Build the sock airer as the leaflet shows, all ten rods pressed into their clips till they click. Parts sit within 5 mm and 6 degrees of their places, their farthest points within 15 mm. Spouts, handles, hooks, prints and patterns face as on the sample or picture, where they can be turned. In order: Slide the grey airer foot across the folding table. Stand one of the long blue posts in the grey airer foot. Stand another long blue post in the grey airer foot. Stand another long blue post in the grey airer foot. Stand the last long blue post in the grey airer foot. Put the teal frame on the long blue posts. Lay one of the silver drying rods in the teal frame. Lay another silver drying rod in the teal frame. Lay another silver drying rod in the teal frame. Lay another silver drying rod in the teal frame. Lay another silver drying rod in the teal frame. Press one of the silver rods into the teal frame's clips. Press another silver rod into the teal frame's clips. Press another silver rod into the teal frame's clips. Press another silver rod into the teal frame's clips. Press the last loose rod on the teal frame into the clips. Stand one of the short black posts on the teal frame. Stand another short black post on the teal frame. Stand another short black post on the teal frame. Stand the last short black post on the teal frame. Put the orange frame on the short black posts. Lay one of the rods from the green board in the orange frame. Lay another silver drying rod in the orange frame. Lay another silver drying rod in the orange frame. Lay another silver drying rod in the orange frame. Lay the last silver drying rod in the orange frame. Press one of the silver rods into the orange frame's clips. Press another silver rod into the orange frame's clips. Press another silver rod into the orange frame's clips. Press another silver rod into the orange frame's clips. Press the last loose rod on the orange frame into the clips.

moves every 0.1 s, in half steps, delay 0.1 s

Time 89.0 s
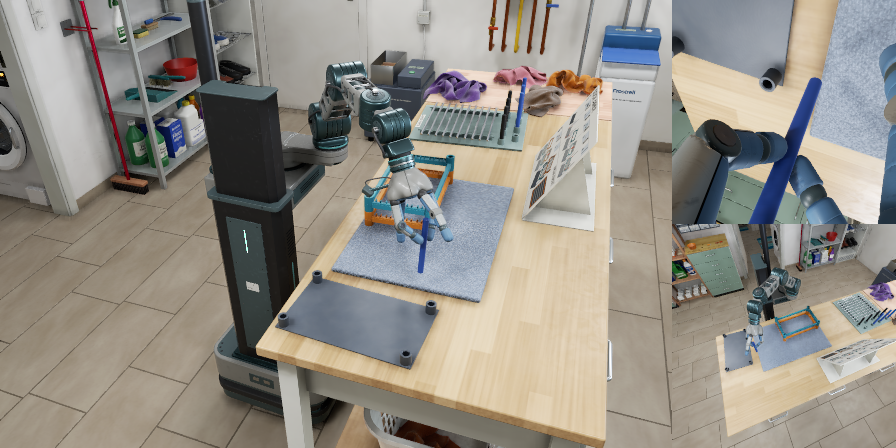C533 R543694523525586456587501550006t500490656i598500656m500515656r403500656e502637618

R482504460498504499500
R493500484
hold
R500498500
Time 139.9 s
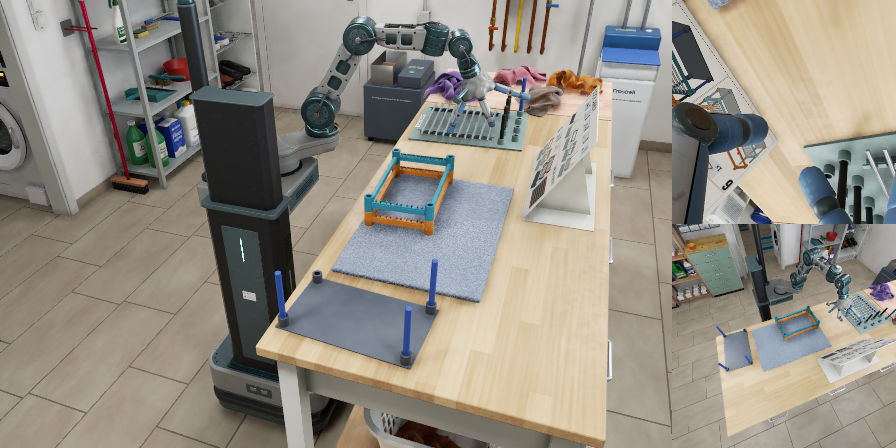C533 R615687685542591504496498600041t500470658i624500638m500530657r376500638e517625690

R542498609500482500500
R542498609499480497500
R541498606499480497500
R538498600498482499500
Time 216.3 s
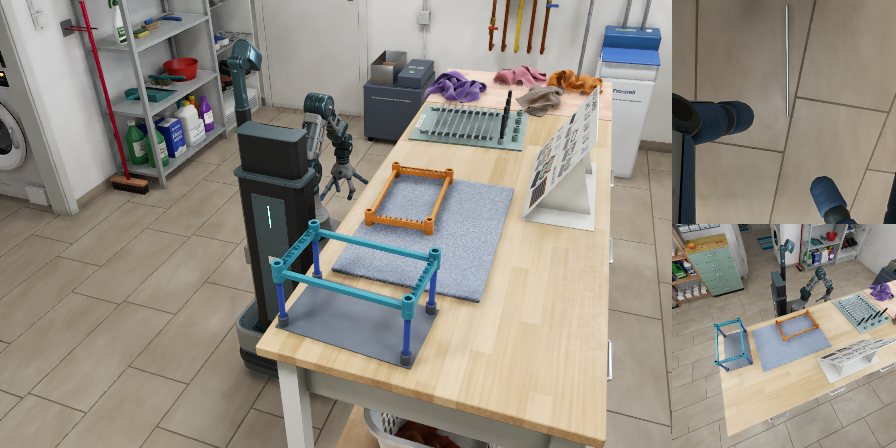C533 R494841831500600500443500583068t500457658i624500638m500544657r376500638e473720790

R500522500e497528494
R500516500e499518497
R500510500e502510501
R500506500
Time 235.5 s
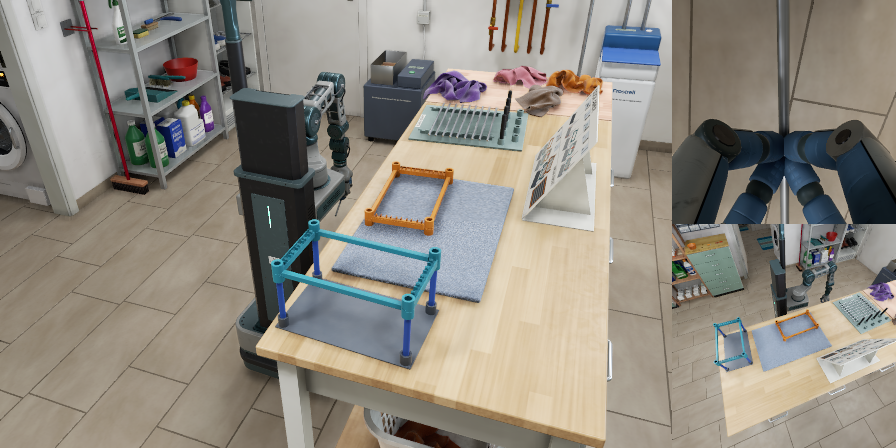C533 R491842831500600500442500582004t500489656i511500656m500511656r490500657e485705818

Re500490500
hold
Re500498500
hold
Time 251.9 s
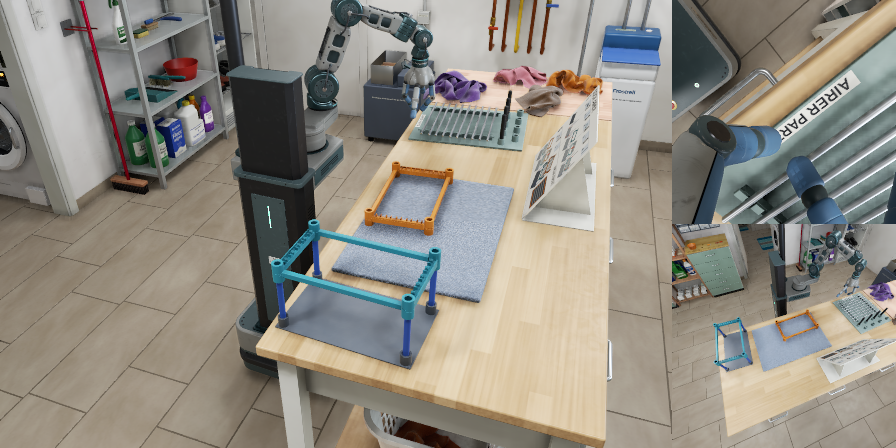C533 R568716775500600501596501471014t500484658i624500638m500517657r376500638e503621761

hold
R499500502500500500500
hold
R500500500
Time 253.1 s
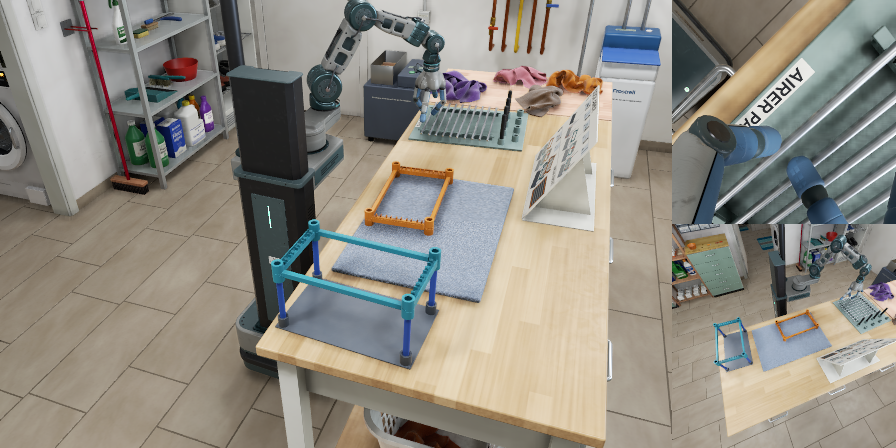C533 R579722778500600500595500470014t500484658i624500638m500517657r376500638e515627763

R500522500
R497520501
R497514501
hold
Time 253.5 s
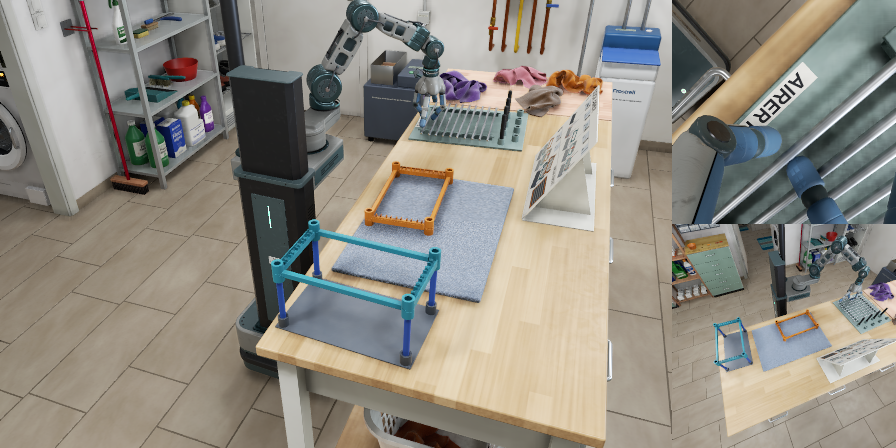C533 R578726778500600500595500470014t500484658i624500638m500516657r376500638e516627763

R500502500
R501502498
hold
Rt500505500
hold
Rt500505500
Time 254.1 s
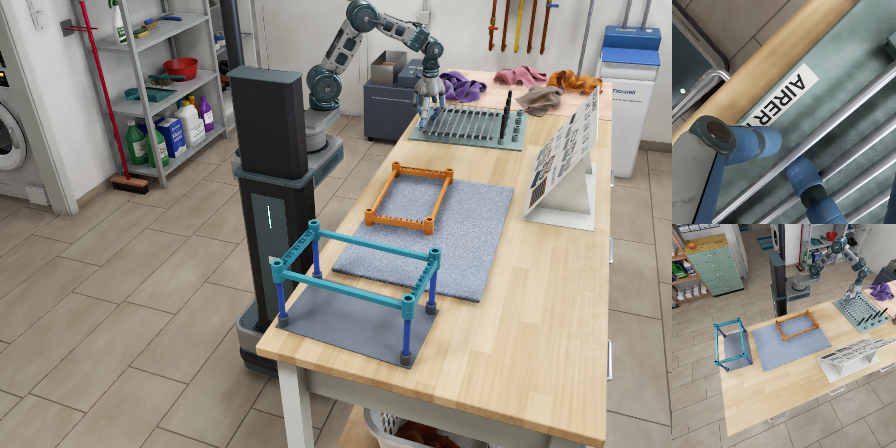C533 R579727778500600500595500470010t500486658i624500638m500515657r376500638e516627763

Rt500505500
Rt500505500
Rt500502499m500498499
Rt500508494i498500502m500487493r502500502
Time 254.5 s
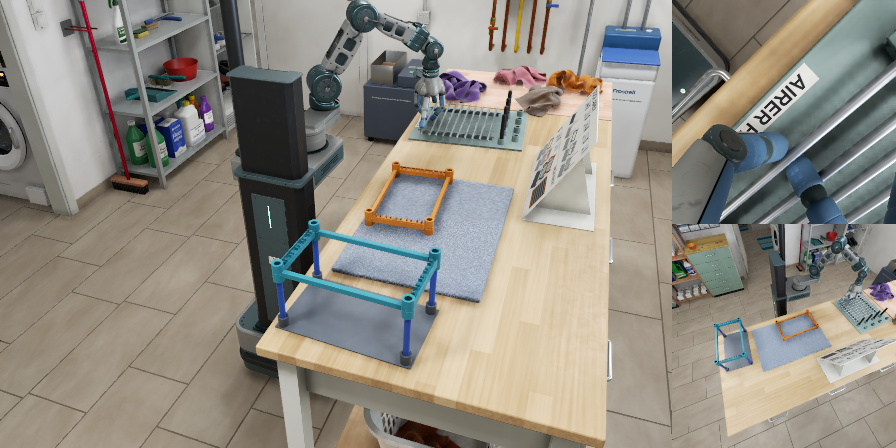C533 R578727778500600500595500470005t500491658i624500638m500515657r376500638e516627763

Rt500514490i495500505m500477486r506500505
Rt500517488i493500506m500473482r507500506
Rt500516490i493500506r507500506
R499500502t500515490i493500506r507500505
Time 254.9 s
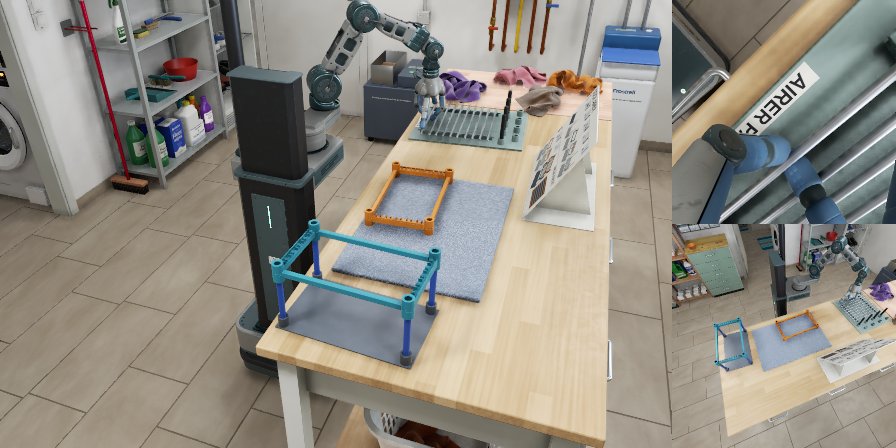C533 R579727778500600500595500470001t500493655i620500642m500514656r380500642e516627763

Rr507500505
Ri492500506r507500505
hold
hold
R500492500t500513492m500475484r507500505
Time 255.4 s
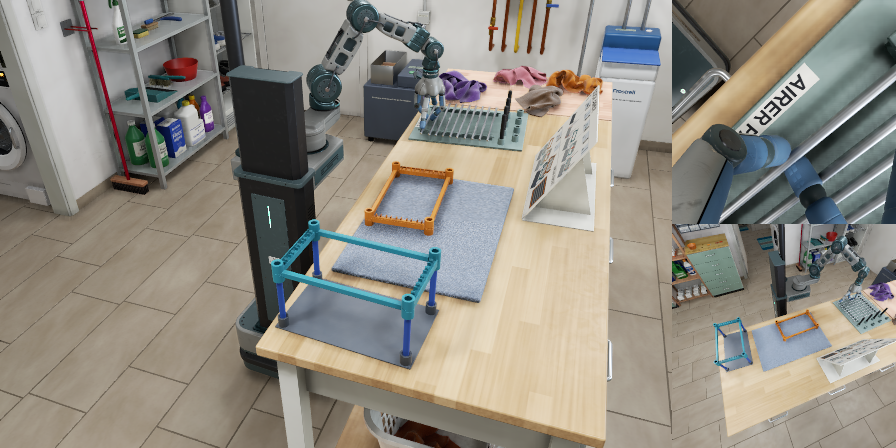C533 R579727778500600500595500470002t500493655i618500644m500514656r381500642e516627763

R500486500
R500480500t500512492m500476485
R500480500t500512493i493500505m500477486
R500486500r507500505
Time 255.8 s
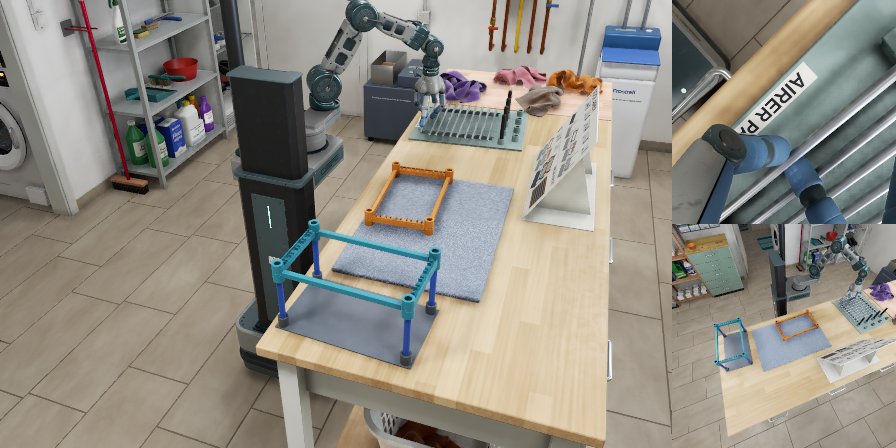C533 R579724778500600501595500470002t500493656i618500644m500514656r382500643e515627763

hold
hold
hold
R500486496500502500500
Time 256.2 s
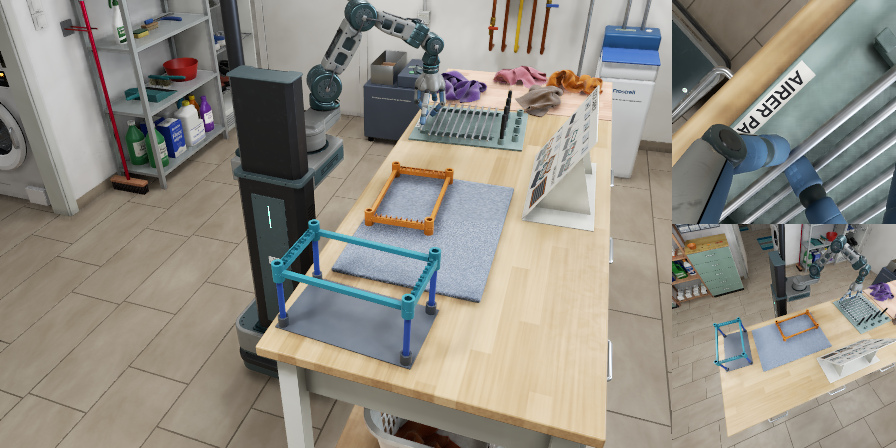C533 R579723778500600501595500470002t500493656i617500644m500514656r382500643e515626763

R498472487500506500500
R492464461500512500500t500511493i493500505r507500505
R485464434500518500500
R481468408500524500500e466484471
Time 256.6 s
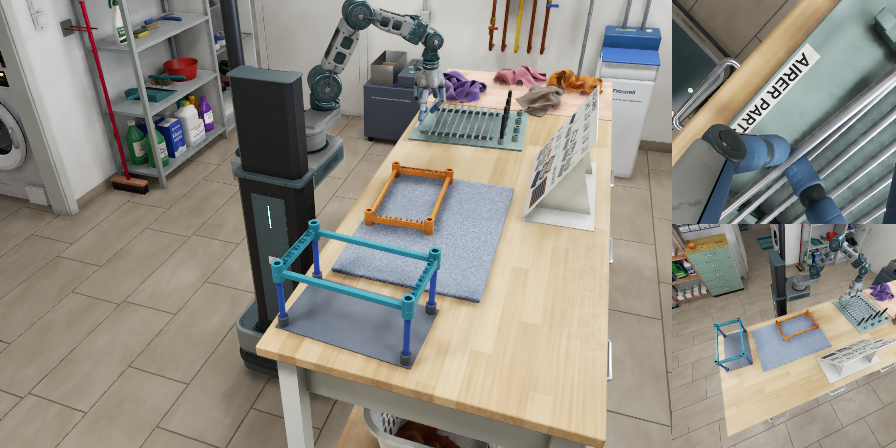C533 R577716771500600501593500462002t500493656i617500644m500514656r382500643e511623760

R479474396499526502500
R476478389499528502500
R478478386499528502500
R478478386500528500500
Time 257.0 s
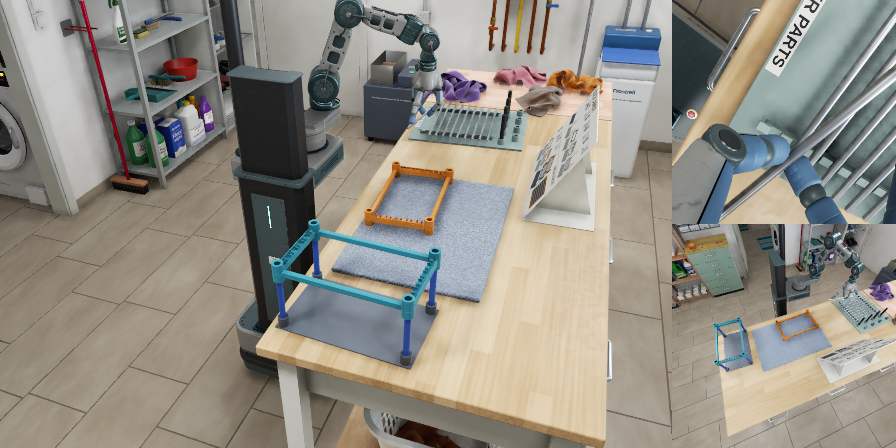C533 R571711748500600501583500444002t500493656i617500644m500514656r382500643e504620753

R478478389500528500500
R477480390499528502500
R477480388499528502500
R477478388497526501500
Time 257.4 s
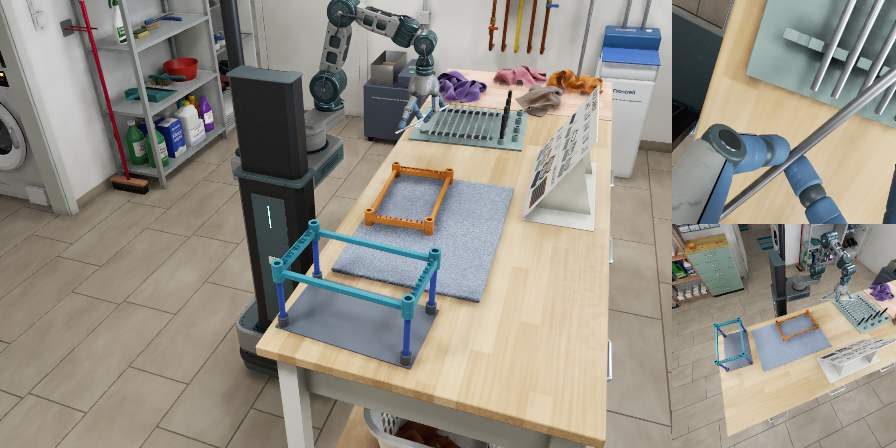C533 R566706725501600501570500429002t500493656i617500644m500514656r382500643e501618747

R477478388499528502500
R478478389499528502500
R479480387499528502500
R478480386497528501500
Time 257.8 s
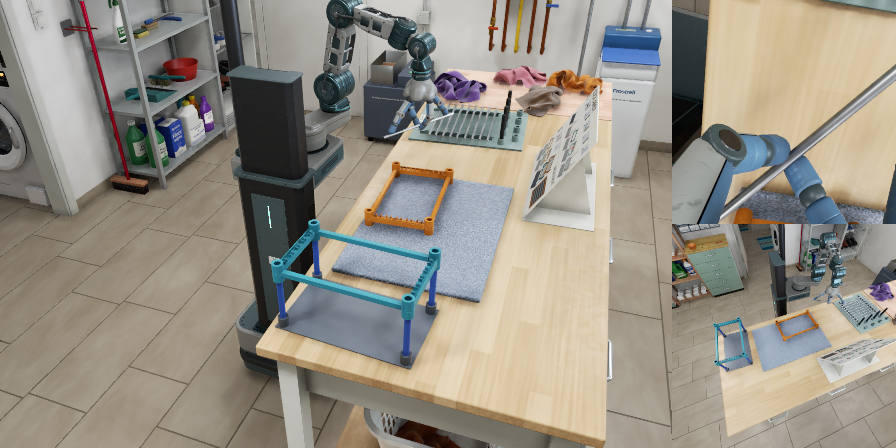C533 R560702701500600501555501416002t500493656i617500644m500514656r382500643e503618741

R477480388500528500500
R478478389500528500500
R478478389499528502500t500510494m500477485
R477480388497528501500
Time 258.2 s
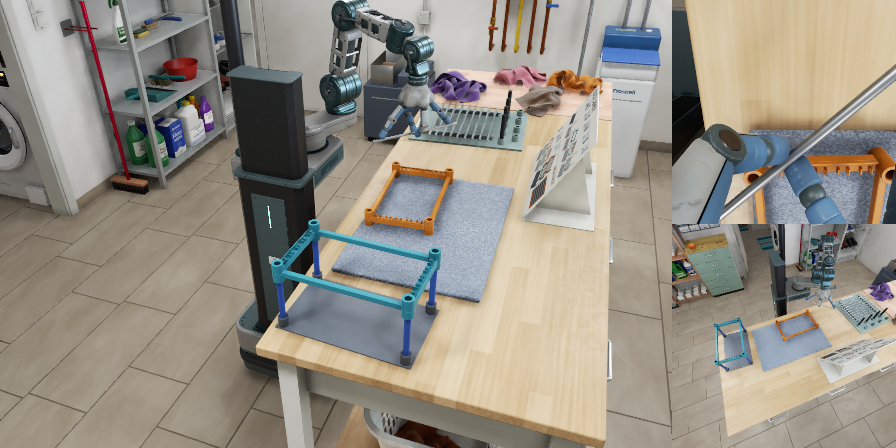C533 R555697677500600501536501407002t500493656i617500644m500514656r382500643e508619730

R477480388498526499500
R477478388500526500500
R478478389500528500500
R478480389500528500500
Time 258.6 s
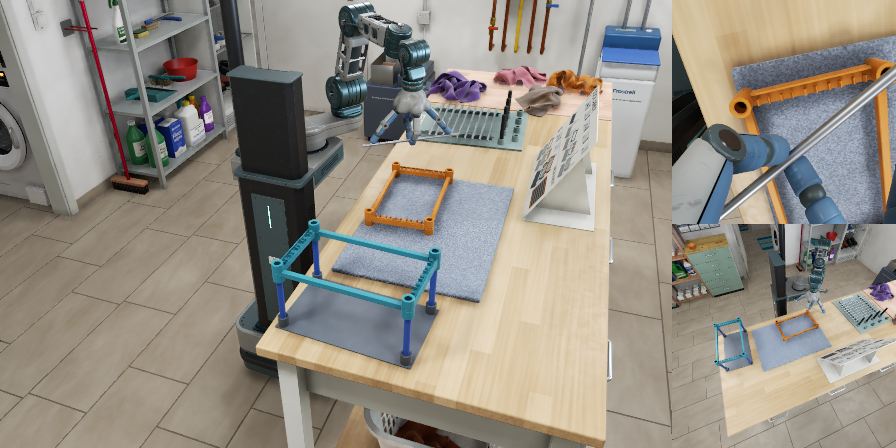C533 R549693654500600501517501401002t500493656i617500644m500514656r382500643e513620716

R478480389499528502500
R477480388497528501500
R478480389498526499500
R477480388498526499500
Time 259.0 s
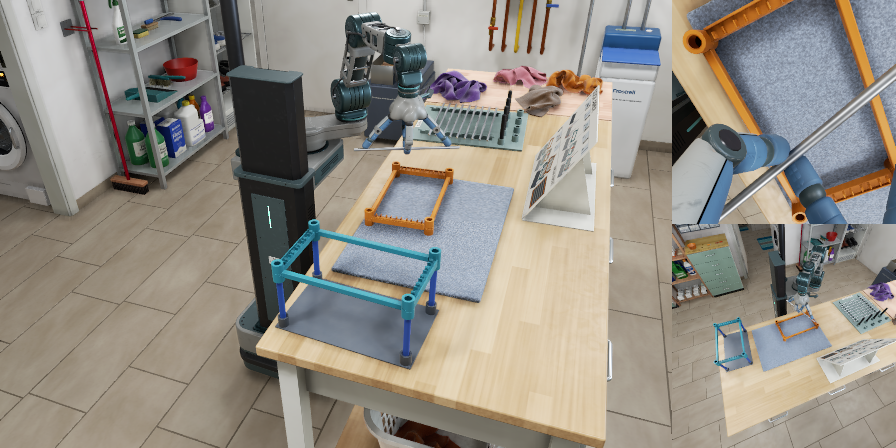C533 R544688631500600501497501400002t500493656i617500644m500514656r382500643e517624697

R477480388500528500500
R477480388500528500500
R477480388498528499500e499524393
R477480388498528499500m500476484e487516389
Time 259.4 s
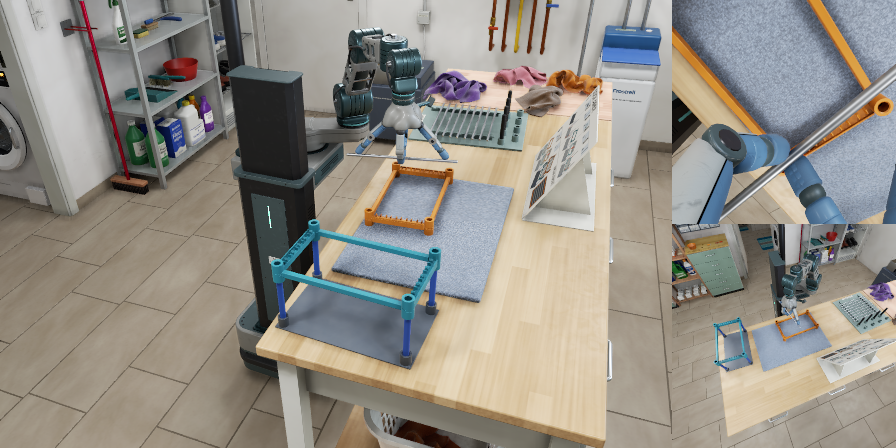C533 R538684607500600501477501403002t500493656i617500644m500514656r382500643e518630675

R478480389498526499500e482514386
R477482390500526500500
R480484399498524499500
R484498424498520499500
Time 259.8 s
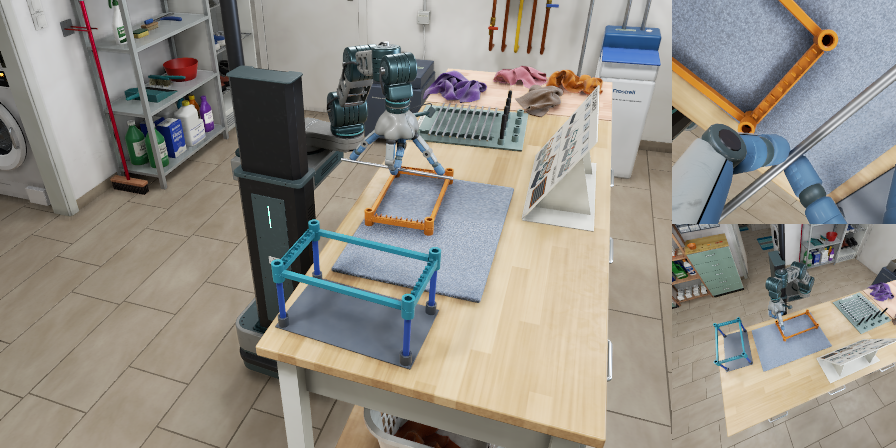C533 R533680584499600501459500409002t500493656i617500644m500514656r382500643e513636650

R489510450499514497500
R497508477499508497500
R499502493
hold
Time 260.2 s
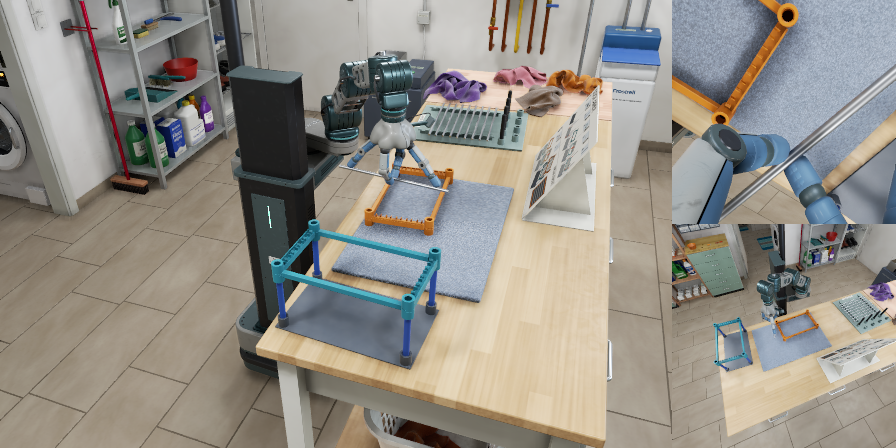C533 R531681578500600500452500412002t500493656i617500644m500514656r382500643e512640643

hold
hold
B498500500
B491500500
Rt500509495m500475484 B480500502
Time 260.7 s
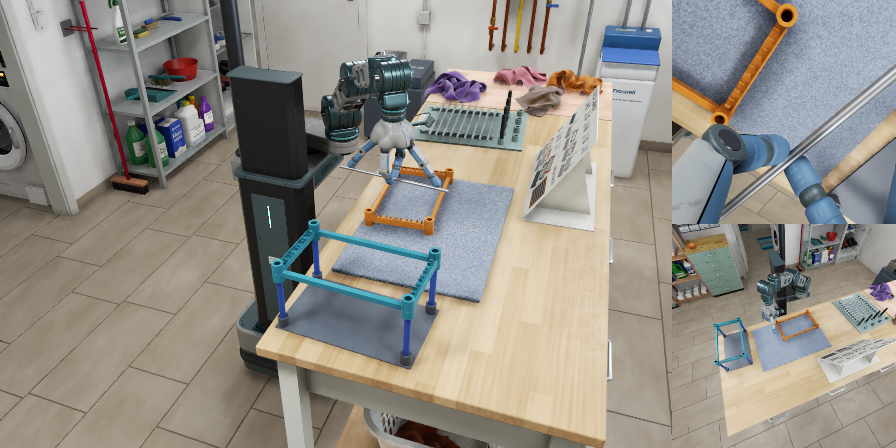C533 R531681577500600500452500412002t500493656i617500644m500514656r382500643e511640642

R498502496 B470500503
B461500505
B453500506
B445500507
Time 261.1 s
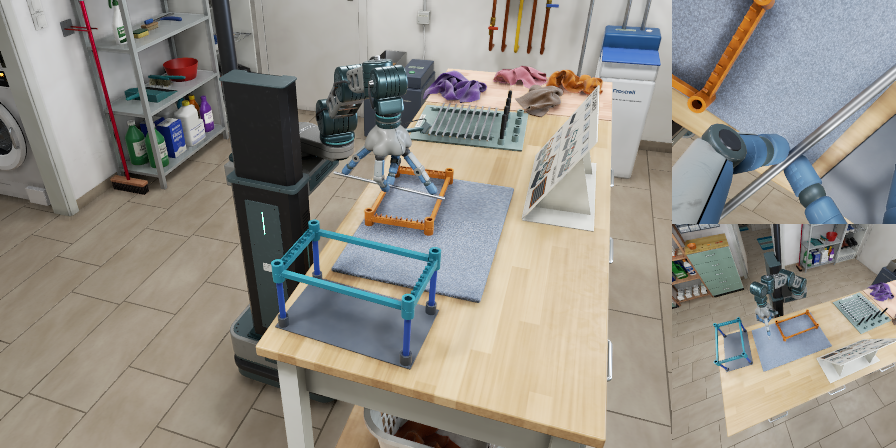C533 R526682565500600500453500412002t500492656i617500644m500513656r383500643e505640627

B440500507
B436499507
B434499507
B433500506
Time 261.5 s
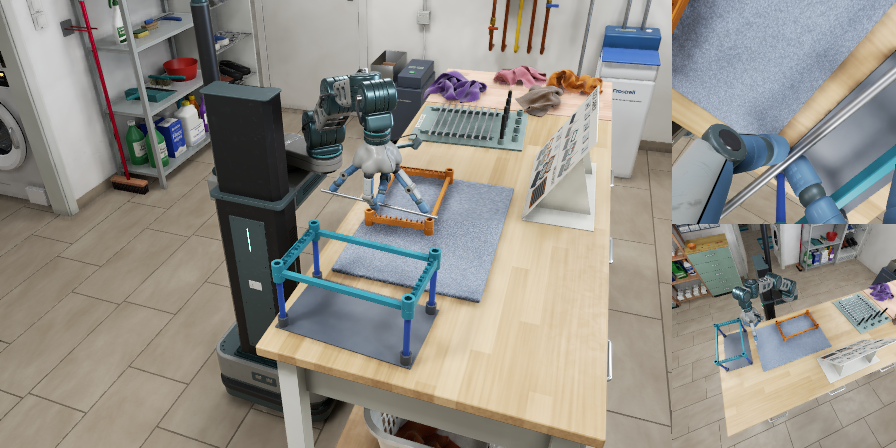C533 R519682542500600500455500411002t500492656i617500644m500513656r383500643e496640603

B434500505
B436499507
B440499508
B446500505
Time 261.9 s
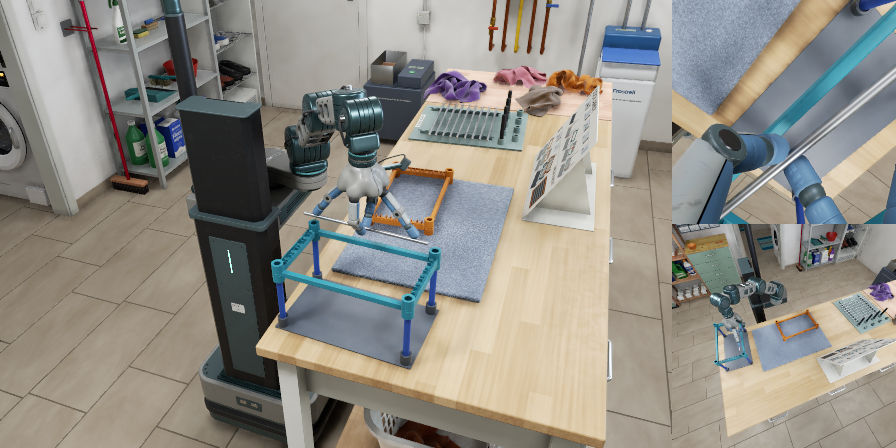C533 R510682516500600500457500410002t500492656i617500644m500513656r383500643e487640578

B454500503
B462500504
B471500504
B481500502
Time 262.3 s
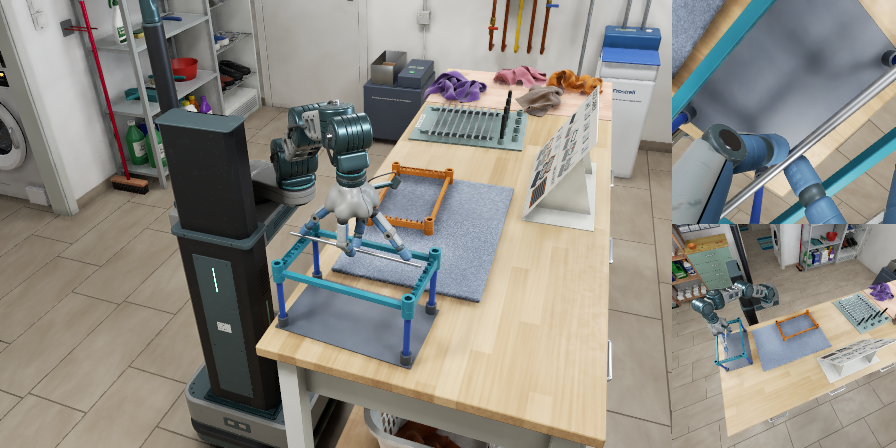C533 R505682499500600500458500409002t500492656i617500644m500513656r383500643e481640562

B492500501
hold
hold
hold
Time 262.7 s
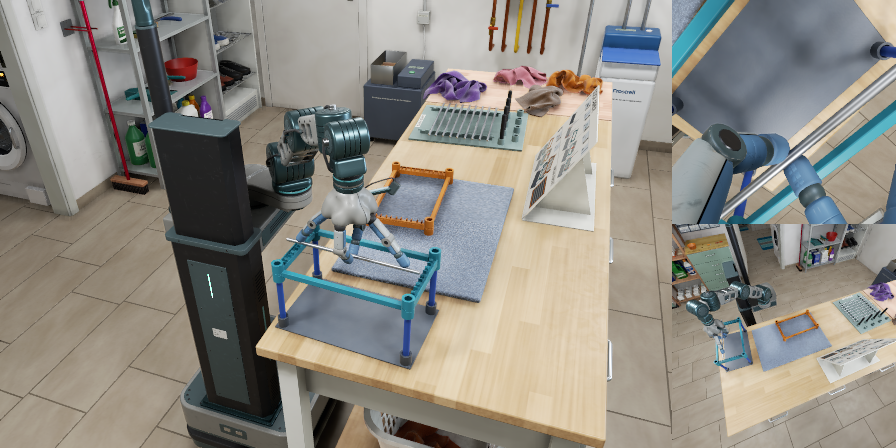C533 R505682497500600500459500409002t500492656i617500644m500513656r383500643e481640561

hold
hold
hold
R498512492
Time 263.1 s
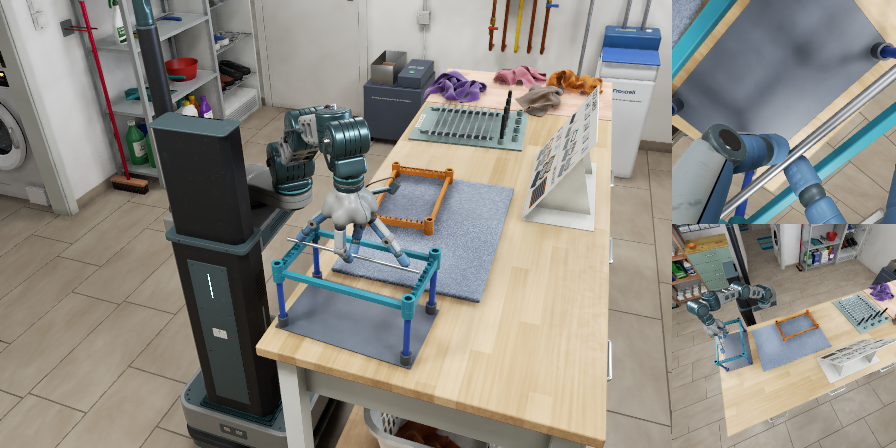C533 R504682497500600500458500409002t500492656i617500644m500513656r383500643e481640561

R495520485
R495516488
R498506496
hold
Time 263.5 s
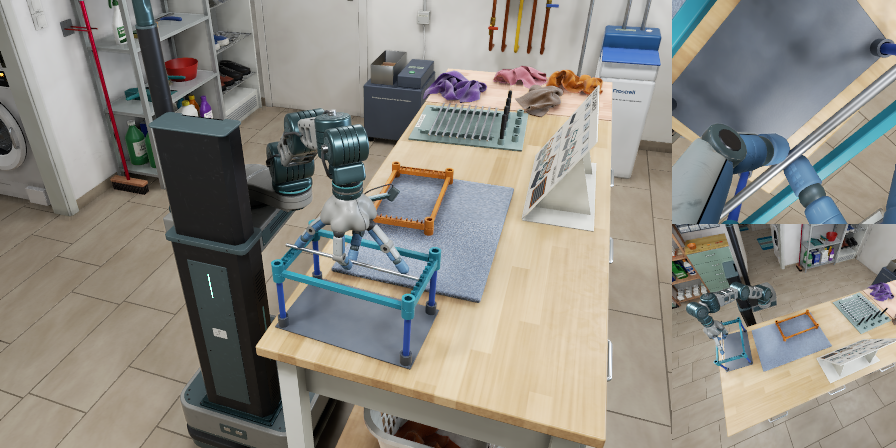C533 R504685494500600500458500409002t500492656i617500644m500513656r383500643e480641559

hold
Rm500475483r507500505
R497500494
R494504483
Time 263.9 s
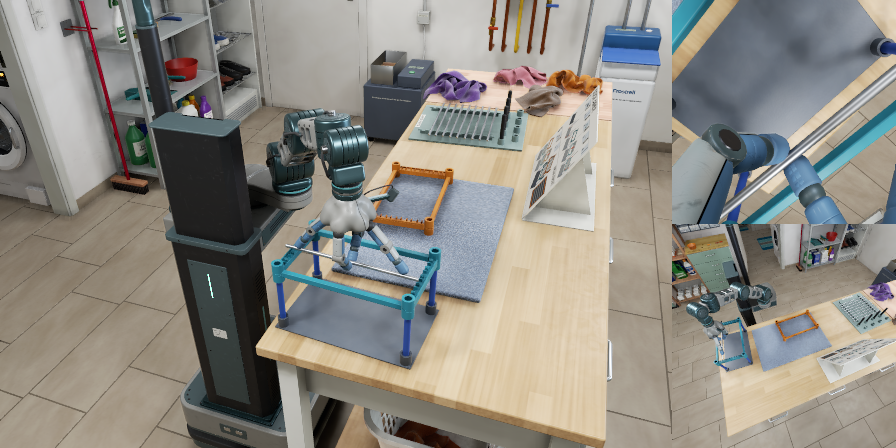C533 R503685494500600500458500409002t500492656i617500644m500513656r383500644e480641559

R489508475500498500500
R489514475
R494516483
R498514492
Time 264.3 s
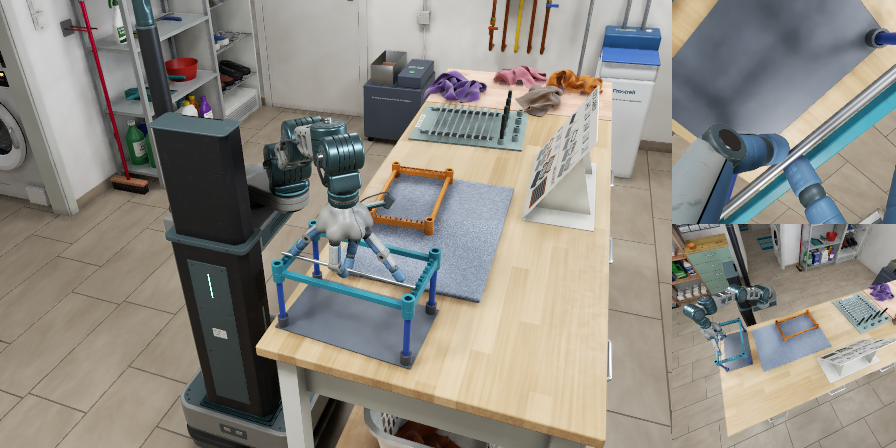C533 R501687490500600500459500409002t500492656i617500644m500513656r383500644e479644555

R498510499
hold
R500500500
hold
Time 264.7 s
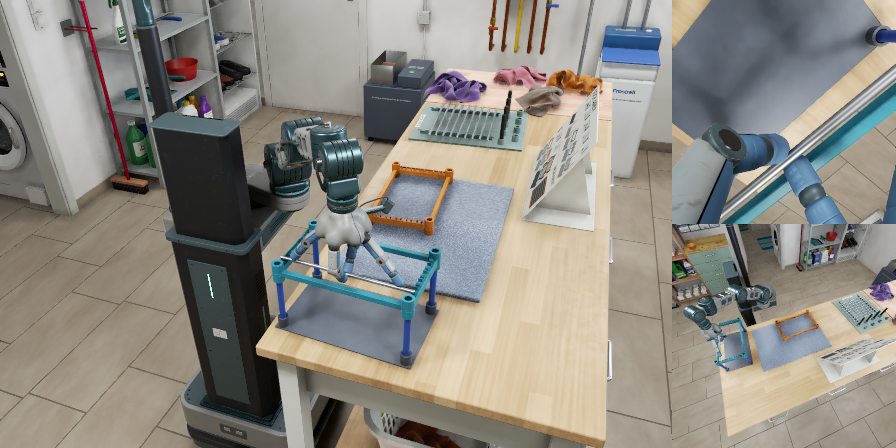C533 R501689489500600500459500409002t500492656i617500644m500513656r383500644e479644555

hold
R499504502t500507496i495500504m500481487r505500504
R499506502t500502499i498500501m500493496r502500501
R502504501t500499500i499500500m500501500r500500499
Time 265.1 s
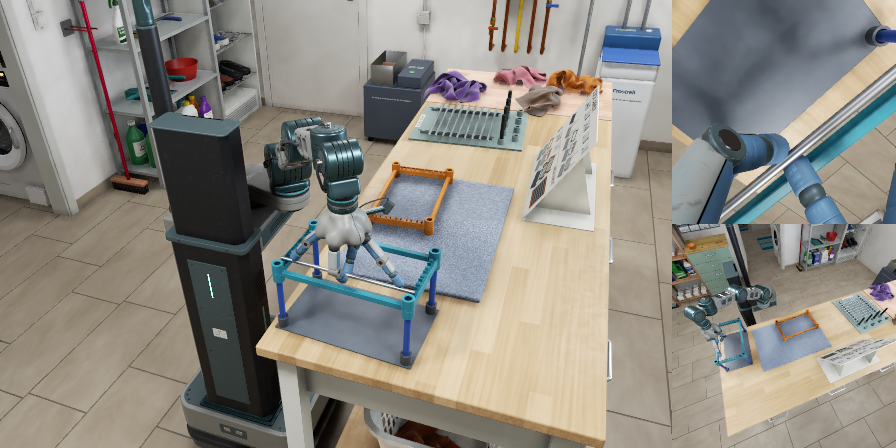C533 R501689489500600500459500409003t500492657i617500644m500514656r383500644e479644555

Rt500497500i499500500m500503500r501500500
R500492500t500495500i499500501m500504500r500500501
R499484502t500490500i503500498m500506500r498500499
R499474502t500492501i505500497m500503501r496500497
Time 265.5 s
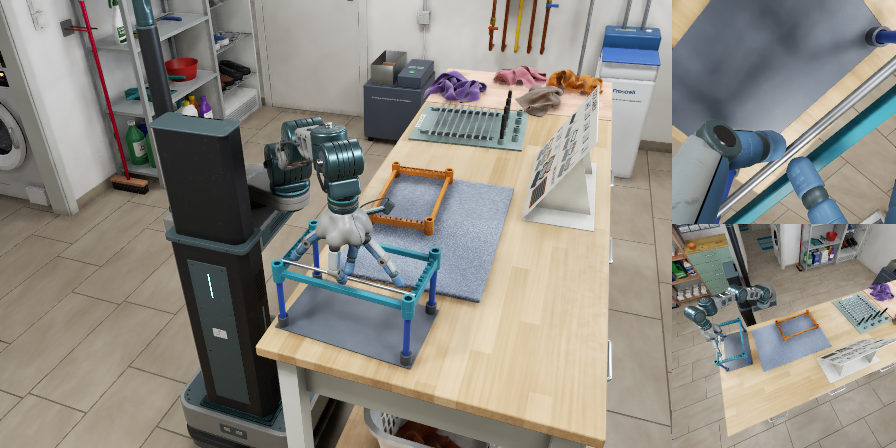C533 R501688490500600500459500409014t500486657i617500644m500518656r382500643e479644555

R500470500i506500495m500501501r495500496
R498480499
Rr497500497
hold
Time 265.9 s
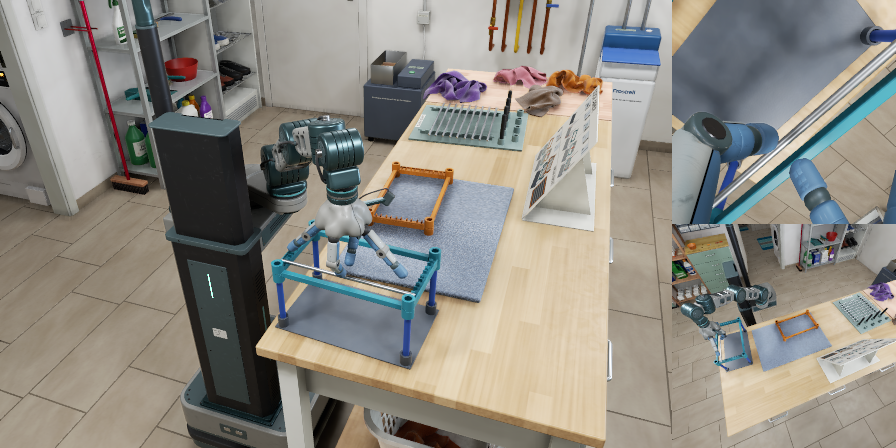C533 R501684490500600500459500409020t500481657i623500639m500519657r377500639e478644553

Ri501500499
hold
R500494512500498500500t500502499m500497499
R500488532500492500500t500507497i498500501m500489495r502500502
R500478560500488500500t500503499i500500499m500496498r500500499
